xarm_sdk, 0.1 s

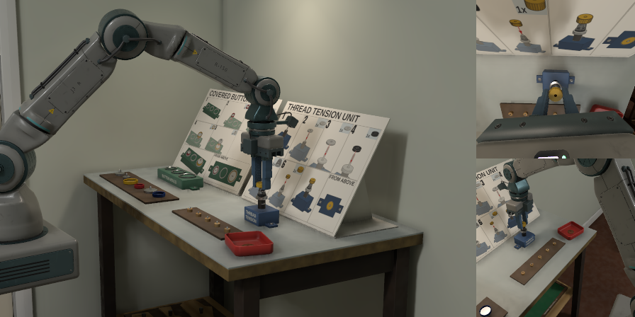R 605 -211 97, 1 0 -100, 0 -100 0, 26. Camera -390 -1490 469, 58 80 -19, 81 -59 0
arm.set_servo_cartesian([605.4, -211.1, 97.1, 180.0, -0.5, -0.1])
arm.set_gripper_position(199)

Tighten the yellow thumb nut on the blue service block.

arm.set_servo_cartesian([604.7, -210.8, 94.1, 180.2, -0.2, -0.1])
arm.set_gripper_position(134)
